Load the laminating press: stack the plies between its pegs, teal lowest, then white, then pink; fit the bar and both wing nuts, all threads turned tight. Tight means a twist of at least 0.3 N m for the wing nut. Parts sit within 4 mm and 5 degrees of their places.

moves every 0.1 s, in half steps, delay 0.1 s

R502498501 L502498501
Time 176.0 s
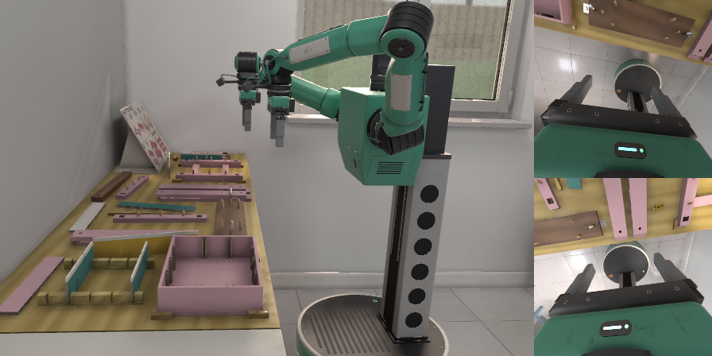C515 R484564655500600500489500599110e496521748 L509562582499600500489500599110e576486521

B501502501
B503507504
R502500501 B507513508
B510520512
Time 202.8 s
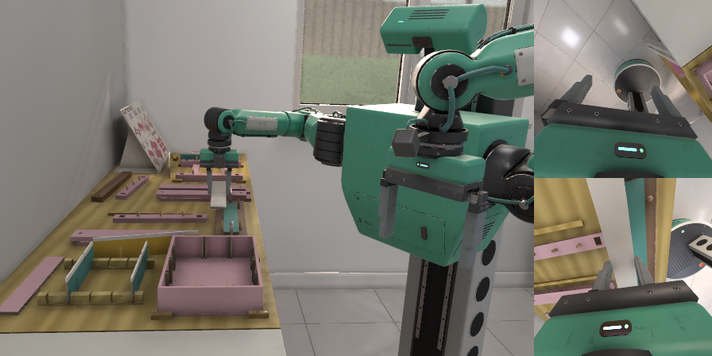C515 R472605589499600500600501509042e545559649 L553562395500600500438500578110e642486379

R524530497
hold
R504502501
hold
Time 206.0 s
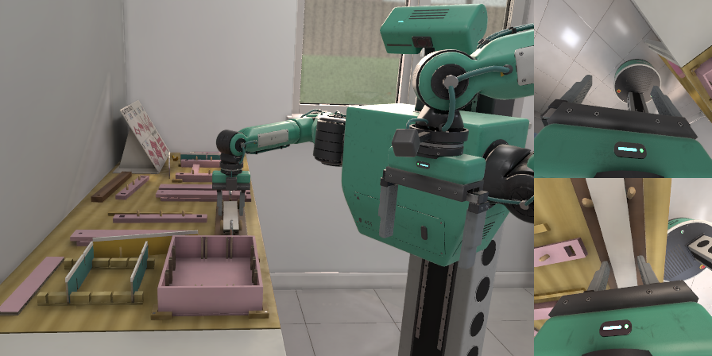C515 R476620589500600499600500508057e548560649 L553562395500600500438500578110e642486379

hold
hold
R502478501
R501456498
R492434491e483498501
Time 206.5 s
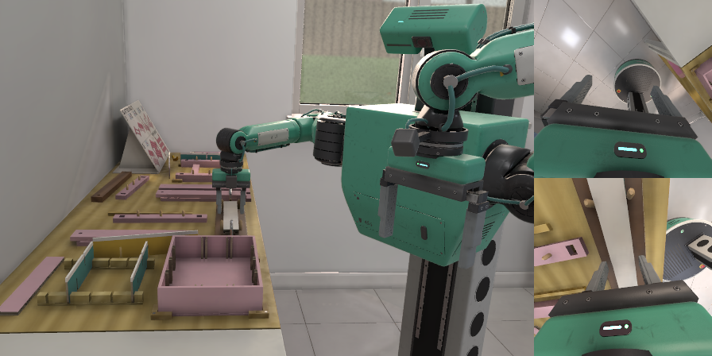C515 R476616589500600499600500508057e548559649 L553562395500600500438500578110e642486379

R479422479e452500498
R455438455e411496497
R435464433e374492488
R423484421e357486474
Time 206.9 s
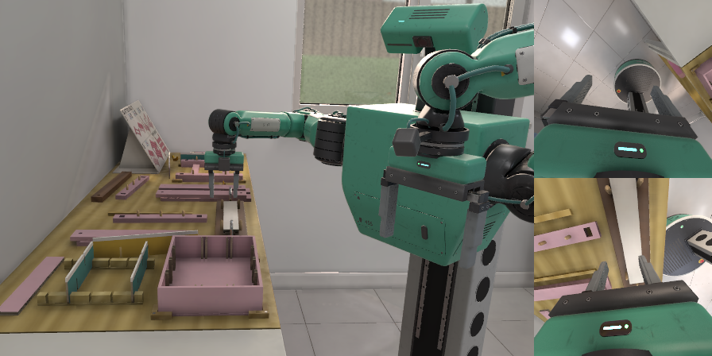C515 R469603582500600499600501508057e538559649 L553562395499600500438500578110e642486379

R423494421e368488467
R422496418e371484457
R424498419e379484449
R424498419e386488443
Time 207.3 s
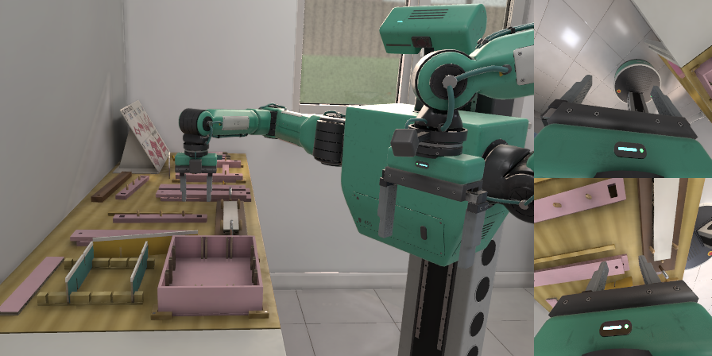C515 R451603564500600499600500508057e508555642 L553562395500600500438500578110e642486379

R423496421
R423496421
R422496418501502502500
R422498418
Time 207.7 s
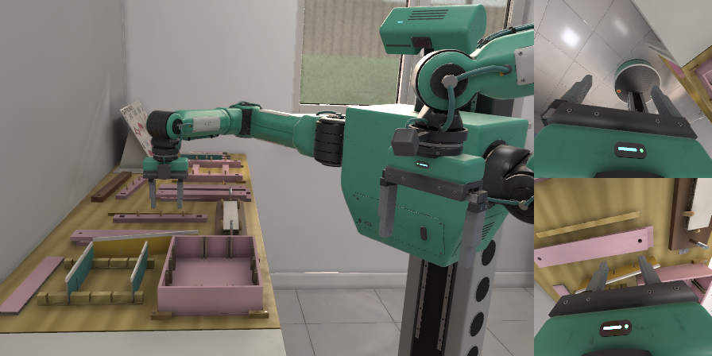C515 R434602546500600499600500508057e485553629 L552562395500600500438500578110e642486379

R424498419e421492416
R423498421e429490416
R421496420e433486411
R423496421
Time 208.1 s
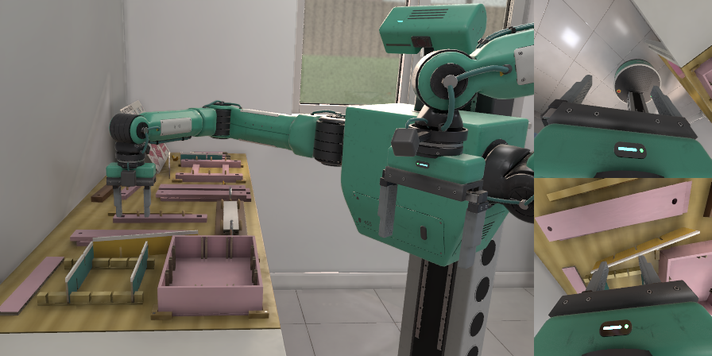C515 R415603526500600500600500507057e464551606 L553562395500600500438500578110e642486379

R423496421
R421498420500500500500
R421498420
R423498421
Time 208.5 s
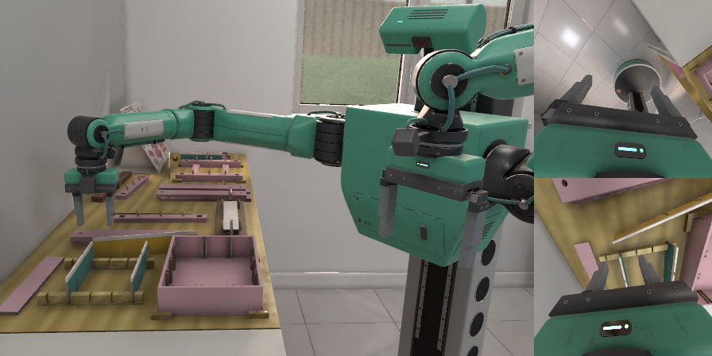C515 R397603508501600500600499507057e452550584 L553562395500600500438500578110e642486379

R423496423
R425496423
R429496429
R445498446
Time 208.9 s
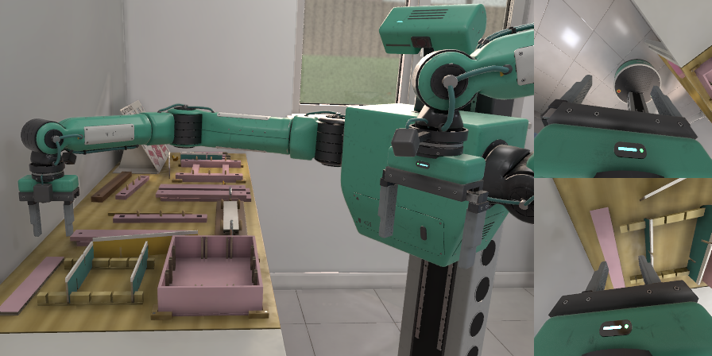C515 R381602491501600500600499507057e446550558 L553562395500600500438500578110e642486379

R462498466
R481496486499502502500
hold
hold
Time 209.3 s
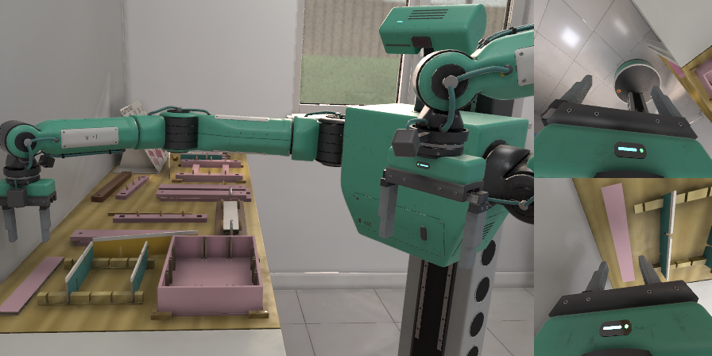C515 R376602486501600500600499506057e446550549 L553562395500600500438500578110e643486379

R501498502
hold
hold
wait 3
R502510501
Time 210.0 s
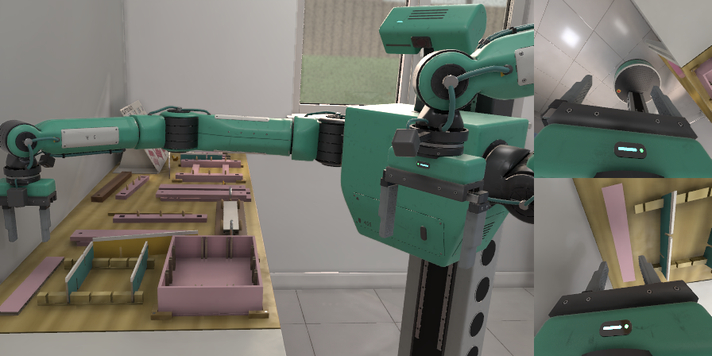C515 R376602486500600500600500506057e446550549 L553562395500600500438500578110e643486379

R502528501
R502554501
R502574501499500502500
R504582501
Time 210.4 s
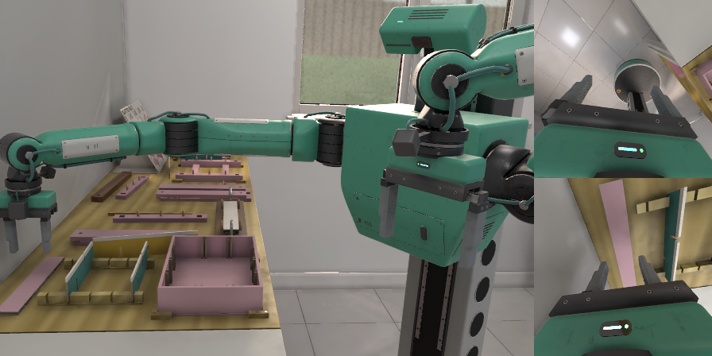C515 R376613486500600500600500506057e446555549 L553562395500600500438500578110e643486379

R504578501
R502556501e499520483
R502532501e498510485
R502510501
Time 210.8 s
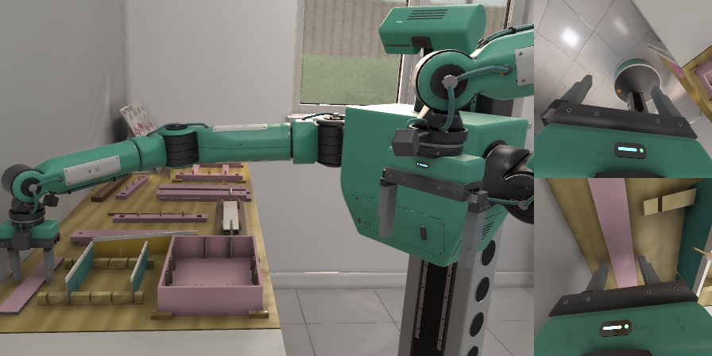C515 R376627486500600500600500507057e446559548 L553562395500600500438500578110e643487379

hold
R502498501
hold
R502498501
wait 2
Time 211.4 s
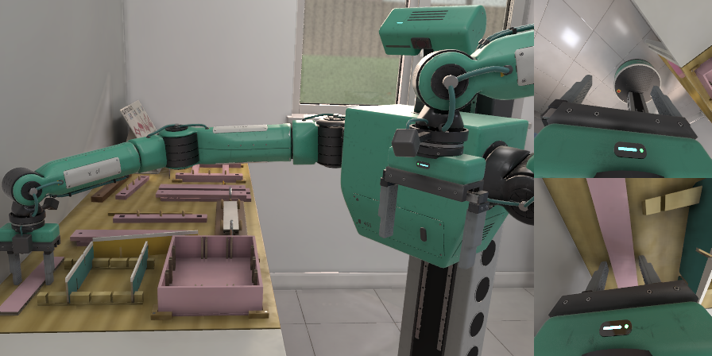C515 R376627486499600500600501506057e446560548 L553562395500600500438500578110e643487379

hold
hold
R504496501
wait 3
R502498501502500501483
hold
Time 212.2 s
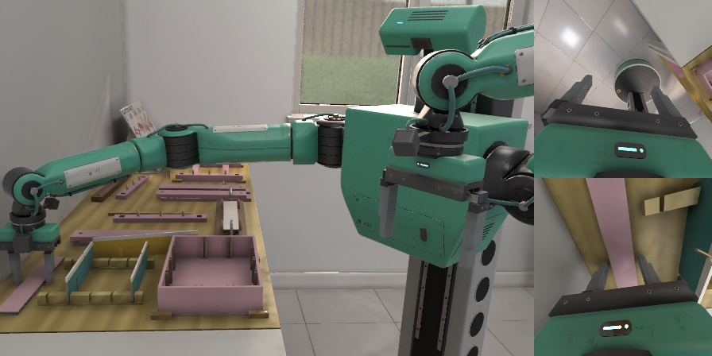C515 R376627486499600501600501506053e446560548 L553562395500600500438500578110e643487379

hold
hold
R502488501
R504472501
R504446501
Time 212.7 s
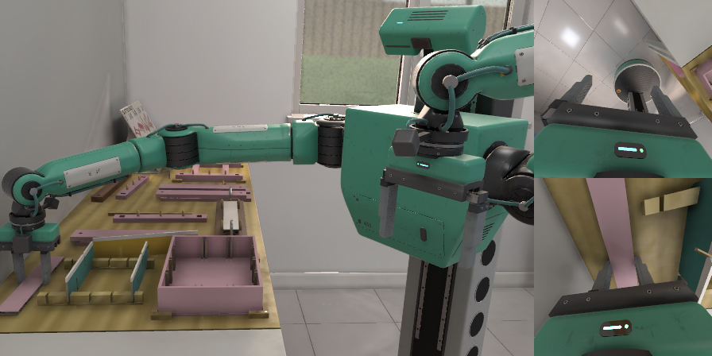C515 R376627486499600501600501506042e446559548 L553562395500600500438500578110e643487379

R504420501
R517406513
R537412536
R558434559
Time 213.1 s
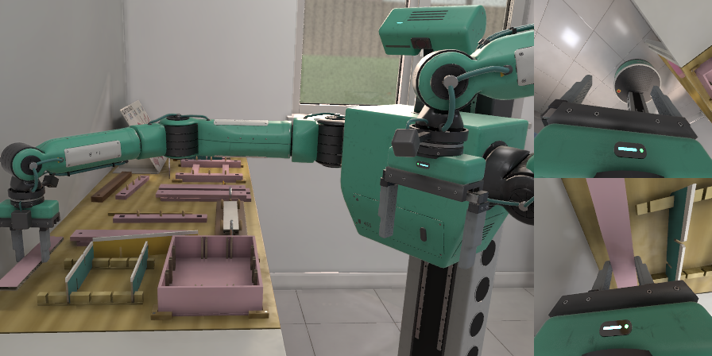C515 R379609488499600501600501506042e446551557 L553562395500600500438500578110e643487379

R572466574
R579486580
R580496582499498498500
R582500583
